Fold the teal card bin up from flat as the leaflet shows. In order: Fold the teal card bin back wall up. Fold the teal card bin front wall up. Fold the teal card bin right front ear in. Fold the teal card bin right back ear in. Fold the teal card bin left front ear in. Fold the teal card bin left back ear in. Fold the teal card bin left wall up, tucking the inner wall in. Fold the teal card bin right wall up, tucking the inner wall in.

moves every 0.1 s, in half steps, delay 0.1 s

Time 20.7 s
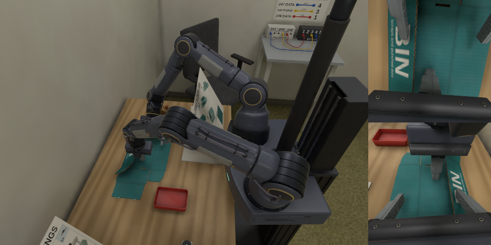C543 R455720444488565425401490508110e502615486 L448729428502598517599500487000e492624374

R512526500
hold
hold
R508522500504500486500
R508520500
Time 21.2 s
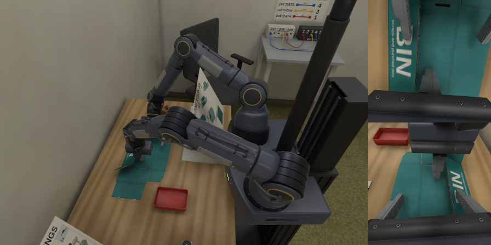C543 R456721444489565425401491507110e501616486 L448729428502598517599500487000e492624374

R506516500
R510502500504504488500
R514484500504508490500
R522468498502506492500
R522464496
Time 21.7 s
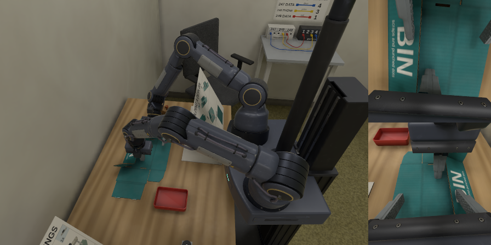C543 R458719444489566426401494510110e503611486 L448729428502599517599500487000e492624374

R522484494498502496500
R524504490496502500500 L500518498
R524516488496502502500e500510508 L500504498
R526518488496500502500 L496486498
R528516486494500502500 L476480500
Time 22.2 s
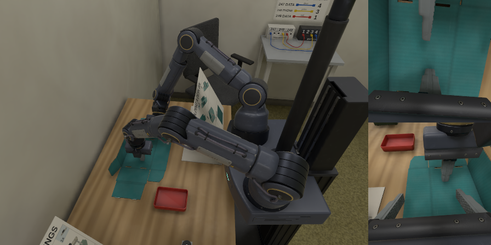C543 R464719442488565425401495512110e505610487 L448728428503599517599500487000e492624374

R526516488494502502500 L456484504
R518526492 L466502502
R508532496 L486514500500498500500
R502530498 L500522498
R502522498500500502500 L504524498
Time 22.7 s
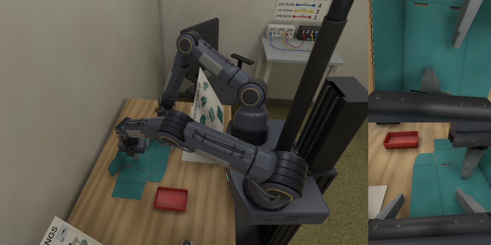C543 R468725440487562423401495513110e504616491 L441728428502599517599500488000e491630375

R502512498 L506520498
hold
R500504500 L506520498
hold
hold
R496500500
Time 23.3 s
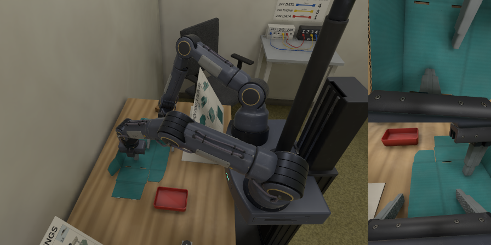C543 R468727440487561422401495513110e503618491 L441729428501599517599501488000e491630375

R492498502
R486498504
R484500502
R484500500
R484498500
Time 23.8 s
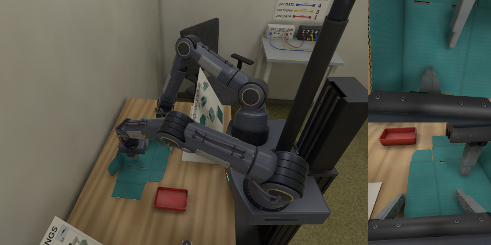C543 R466727441487562422401495513110e503618490 L441729428501599517599501488000e491630375

R482486500
R484472498
R482460496
R478454498
R468452498
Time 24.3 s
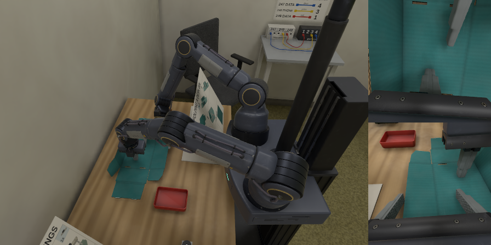C543 R464722442488562423401495511110e504613488 L440729428501599517599502488000e491630375

R464456498
R494478496
R528504492
R540536490
R528554496500502504500
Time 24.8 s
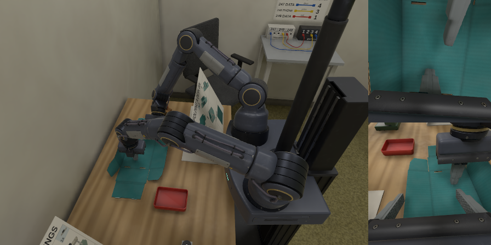C543 R464717441487562423401495512110e505611489 L440729428501599517599501488000e491630375

R504544498502502506500
R484516502504502512500
R480480502506502514500
R482452502506502514500
R472440506506502514500
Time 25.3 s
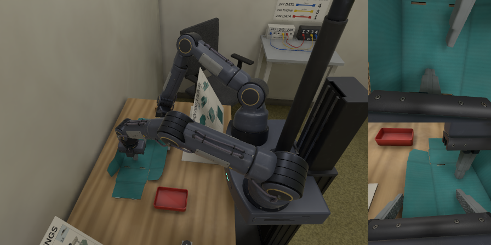C543 R463722441481563425402486514110e507612491 L440729428501599517599501488000e491630375

R462440510504502514500
R450448514506502514500
R442458516506502516500
R440474514506502516500
R440486514504502514500
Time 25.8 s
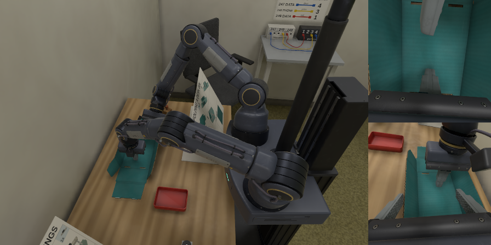C543 R453710444472563428404474514110e509605489 L440729429500599517599502488000e491630375

R436504512502502510500
R436518512
R452490510502500502500
R476450512
R494450508
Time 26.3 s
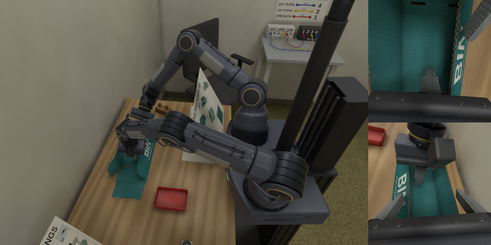C543 R437707448468563429406468514110e506608487 L440729429501599517599501488000e491630375

R502480500
hold
hold
hold
hold
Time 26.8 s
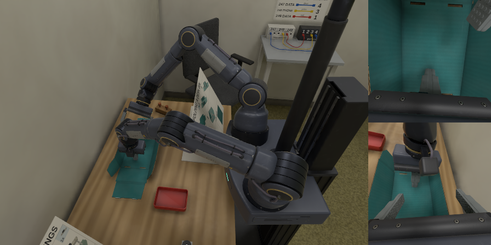C543 R437703448468563429407467514110e507606486 L440729429500599517599502488000e491630375

R522502534502498492460
R546506570506496484460
R566508582506498482460
R578510572506500482500
R594512560506502480500
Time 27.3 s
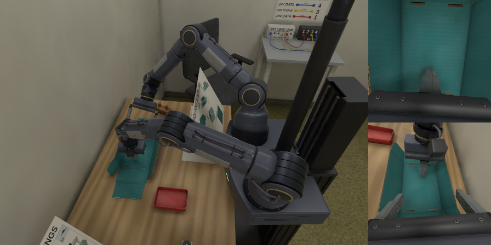C543 R445704460474567431404475512110e509605488 L440729429500599517599502488000e491630375

R602514544506504480460
R606520538508504480460e522476504
R596530532508502482460
R564560522506502482460
R520584510506504482462
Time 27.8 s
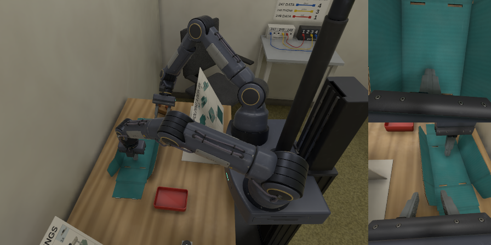C543 R473711473485575436401493514031e515601492 L440729429500598517599502488000e491630375

R468558496504502488500
R430520486
R412498470
R412492456
R432490440
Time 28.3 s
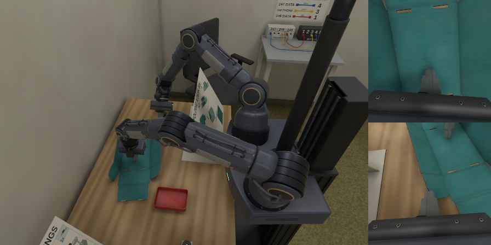C543 R464720474490578438401500516000e507609489 L441728428500599516599502488000e491630375

R454492418
R480502406
R500514398
R518522416
R522520446
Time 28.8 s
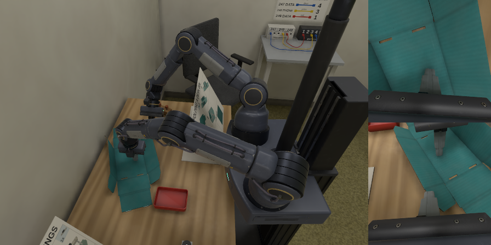C543 R456718458491578438401501515000e503608482 L440728428501599516599501488000e491630375

R522516456
R514508480
R486488522
R460472552500500500500
R466476544
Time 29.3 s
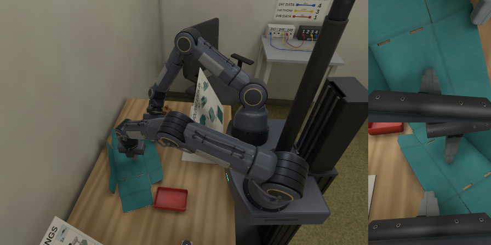C543 R458721452490578438401500515000e503608481 L440729427501599516599501488000e491630375

R488490518
hold
hold
R506474504 L508504502502500498540
R512452510 L504484498500500500540
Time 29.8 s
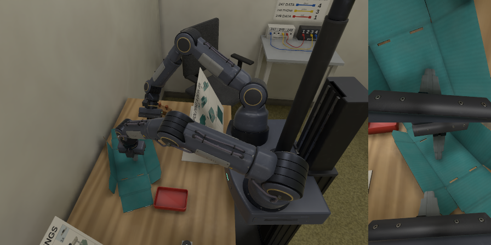C543 R454718458490578438401500515000e504607482 L440729428501599516599501488000e491629375

R520444516500502500500 L506456494504496500540e500468478
R528452520500506500500 L508434490510490502540
R536464526500506500500 L514434486518486502540
R544478532500506500500 L522442486522482502540
R548488538500506500500 L528448482522480502540
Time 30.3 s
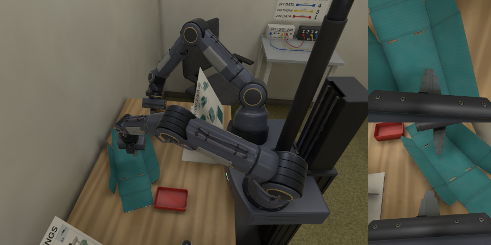C543 R460706464488578438402500519000e513597484 L443716426498597525600503496000e493615365

R546490538500508500500 L534456478522480500540
R548490538502508500500 L542466474524480500540
R544490532502506500500 L546476470524480502540
R528494520 L550484468524480502540
R510498506 L548494470522480502500
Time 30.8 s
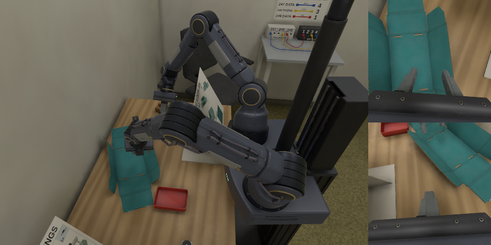C543 R471704473484578440403499525000e519592488 L451707420491590542599503514060e496603351

L540512480522480502500
L530530494522482500500
L514552514514490500500
L500566526
L494558530
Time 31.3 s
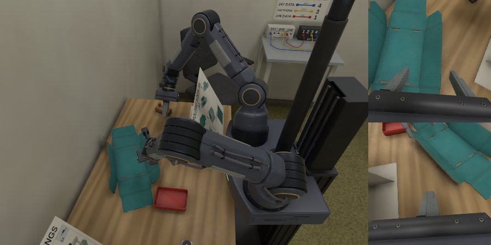C543 R472703474484578440403500525000e520592488 L460715419482581556595500530085e493609342

L496540520
L498520508
L500506500
hold
hold
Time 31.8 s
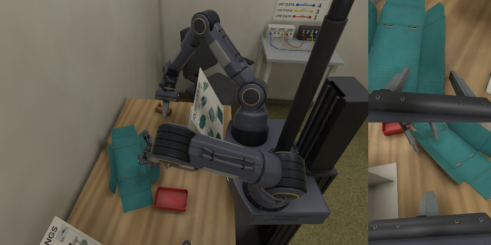C543 R472703474484578440403500525000e520592488 L458722422482581555595500530085e491614345

R502498498 L502500500500500500460
L504504500500500500460
L504506500500500500460
hold
L498498498500500500460
L494494496500500500460
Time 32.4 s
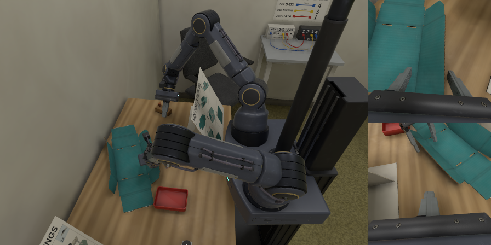C543 R472703474484578440403500525000e520592488 L459723423482581555595500530061e490614345

L486490494500500500460
L478486490500500500461
L478494488
L486512490
L496520492
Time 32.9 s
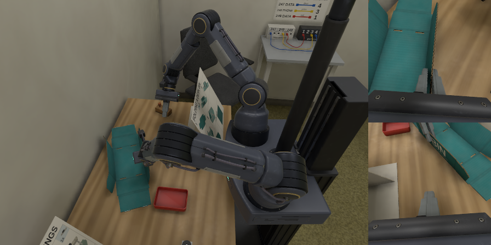C543 R473703474484578440403500525000e520592488 L453718421480581556596503530002e491613343

L496520492
hold
L500520494498500498500
L502520492498504500500
L504520492498508500500
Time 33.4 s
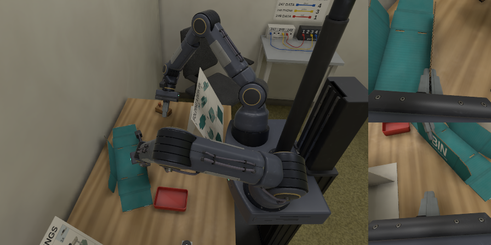C543 R473703474484578440403500525000e520593488 L452718421484581557596500528002e490614342

L506520492498518500500e490530478
L510520492498528500500
L514520496498530500500
L514520500498528500500
L514520504498524500500
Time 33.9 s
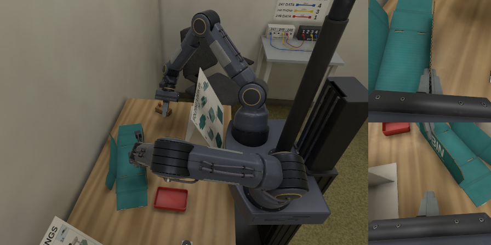C543 R472703474484578440403500525000e520592488 L453718421493581558599500512002e489619337

L514520506498526500500
L520520514498530500500
L524520518498532500500
L526520520498522498500
L524520520498512496500
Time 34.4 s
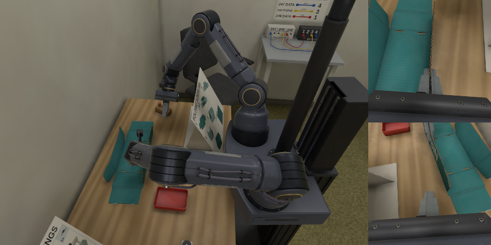C543 R472703474484578440403500525000e520592488 L455718423503581559600502492002e488623337

L522520514
hold
hold
R488536490500498500500 L512514502498502496500
R476572482 L508510500500502498500
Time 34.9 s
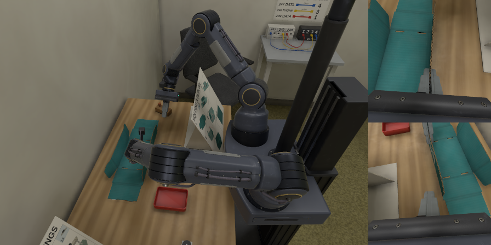C543 R472704474484578440403499525000e518594488 L456718425505581559599502488002e487623338

R476586484500498500500 L504506498500500498500
R482574492 L500502496
R468542492 L500502496500500500500
R446510484 L502502498
R432498478500500500500
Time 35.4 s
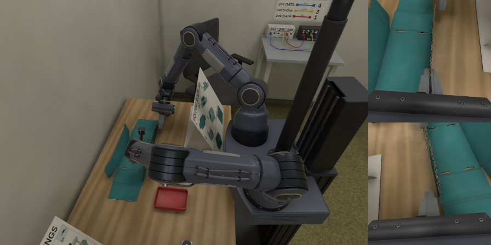C543 R464721471485578439403500524000e508608489 L456718425505581559599502488002e487623338

R432498472
R440498456
R456498442
R478498434
R500500432e488492470
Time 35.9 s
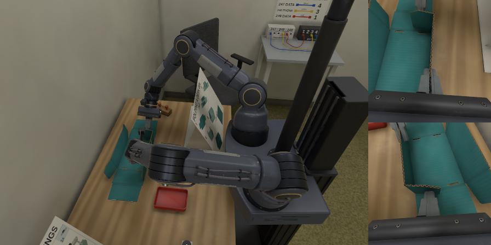C543 R449721460486578439403500524000e501611482 L456718425504581559599503489002e487623338

R518502442e496486478
R530502454e502486488
R530502470
R518500486
R486502524
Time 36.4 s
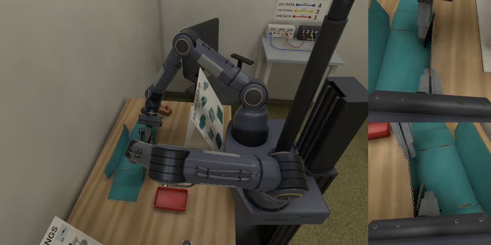C543 R453722448485578439403500524000e501608479 L456718425505581559599503488002e487623338

R458504554
R464502546
R488500516
hold
hold
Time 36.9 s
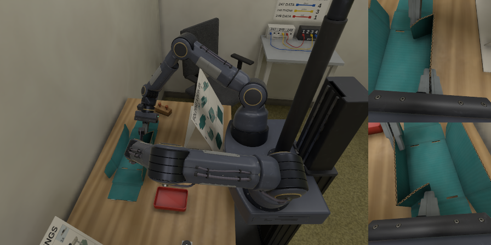C543 R447722456485578439403500524000e499612480 L456718425505581559599502488002e487623338

hold
hold
hold
R494494540496508502500
R484492582492516506500
R468496600490520506500
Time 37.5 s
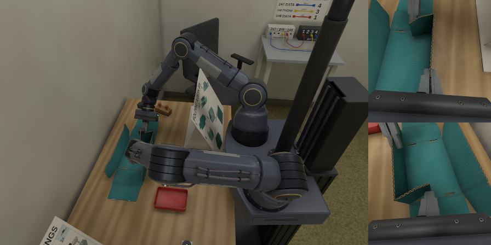C543 R446722462482577439404500528000e500613481 L456718425505581559599502488002e487623338

R452502588488520506500
R430504570488520506500
R414508552490520506500
R400508530490520506500
R402508508490520506500
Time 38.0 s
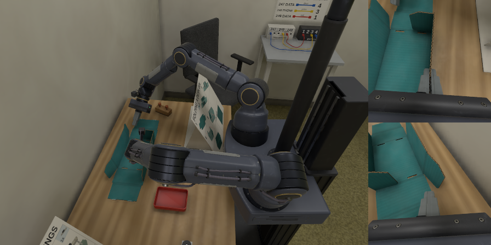C543 R426723482466568435411499546000e499632491 L456718425505581559599502488002e487623338

R420510478490520508500
R448510454490520508500
R504504466
R562500496
R588496500
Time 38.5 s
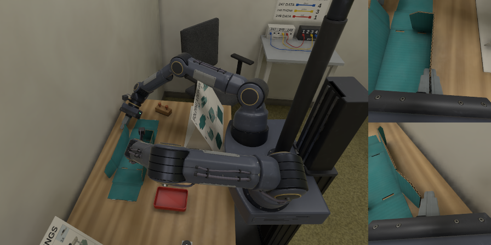C543 R420726477455562436418498557000e499635492 L456718425505581559599502488002e487623338

R588498482
R582498462502488504500e520458512
R576498450504474508500
R552500430504466510500
R528502412504462510500
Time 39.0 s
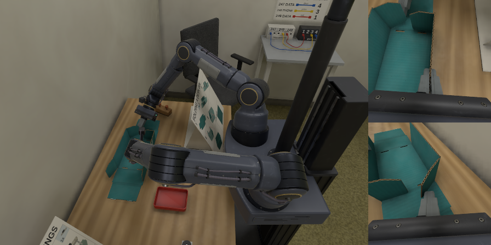C543 R439726467461562432411493544000e504624495 L456718425506581559599502487002e487623338

R500500410504462510500
R480498424504464510500
R462498442504470510500
R454498462502478508500
R462496480
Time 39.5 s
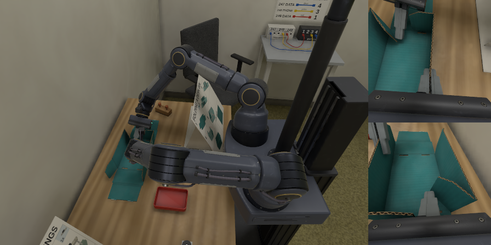C543 R433726450477561425403483516000e496630486 L456718425505581559599502489002e487623338

R480496496
R518486530500500500500
R554476562
R558470584
R540470582
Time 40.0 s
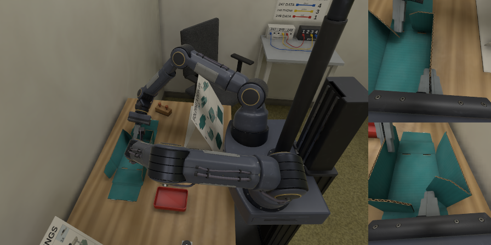C543 R438722460478561424403483515000e500626491 L456718425505581559599502488002e487623338

R520482552
hold
R502498498
hold
hold
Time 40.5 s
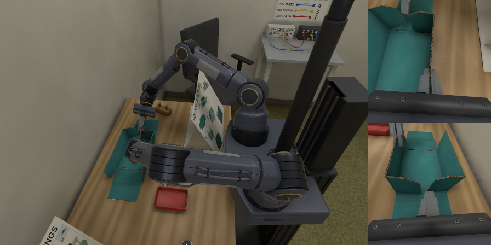C543 R441720467478561424403483515000e502625493 L456718425505581559599502488002e487623338

hold
R508462502504500498536
R518428500510500494500
R532420486514500490500
R548438468518500486500
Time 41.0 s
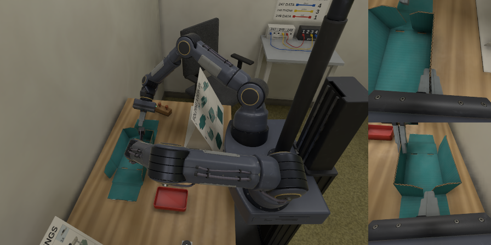C543 R444708466481567428402486514000e506612490 L456718425505581559599502488002e487623338

R558464454520500484500
R564484442520498484500
R556516440520498484500
R544542440518498486500
R522562444512500490500
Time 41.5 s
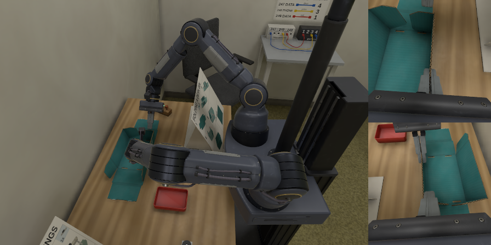C543 R457707454490579440401497512006e509598480 L456718425505581559599503488002e487623338

R506570452
R500558462
R498534476
R500514488
hold
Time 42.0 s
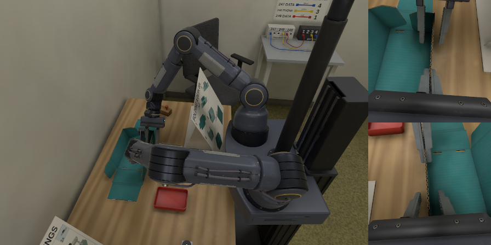C543 R458721444493582443401500512036e502604476 L456718425505581559599502488002e487623338

hold
hold
R502498500500500500464 L502502498500500500516
hold
hold
hold
